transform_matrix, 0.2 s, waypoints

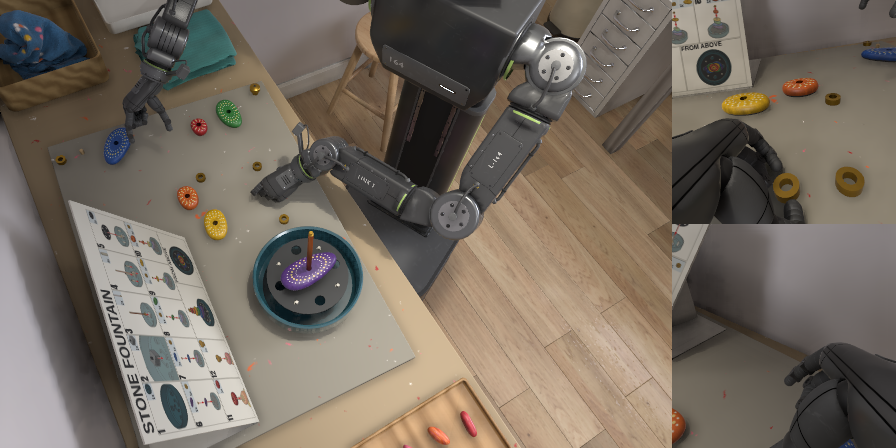R 471 -451 124, 25 35 -90, 90 -43 8, 48, tips 13 -2 105, 13 80 105, 6 37 63, -8 34 56, -18 33 50. L 376 -219 14, -12 -52 -85, -98 22 0, 18, tips 14 -18 91, 14 -60 91, 5 -37 63, -8 -34 56, -18 -33 51. Base. Camera 884 227 1068, -43 -21 -88, -55 83 7
right matrix: 0.355 0.901 0.248 0.471 0.835 -0.425 0.348 -0.451 0.419 0.084 -0.904 0.124; gripper: 0.048; thumb: 0.013 -0.002 0.105; index: 0.013 0.080 0.105; middle: 0.006 0.037 0.063; ring: -0.008 0.034 0.056; little: -0.018 0.033 0.050
left matrix: -0.184 -0.976 -0.119 0.376 -0.827 0.219 -0.517 -0.219 0.531 0.003 -0.848 0.014; gripper: 0.018; thumb: 0.014 -0.018 0.091; index: 0.014 -0.060 0.091; middle: 0.005 -0.037 0.063; ring: -0.008 -0.034 0.056; little: -0.018 -0.033 0.051
base: 0.000 0.000 0.000

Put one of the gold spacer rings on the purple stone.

right matrix: 0.355 0.901 0.248 0.471 0.835 -0.425 0.348 -0.451 0.420 0.084 -0.904 0.123; middle: 0.006 0.037 0.062; little: -0.017 0.033 0.049
left matrix: -0.183 -0.976 -0.116 0.376 -0.828 0.216 -0.517 -0.220 0.530 0.001 -0.848 0.012; gripper: 0.013; thumb: 0.014 -0.021 0.090; index: 0.014 -0.056 0.091; middle: 0.004 -0.037 0.062
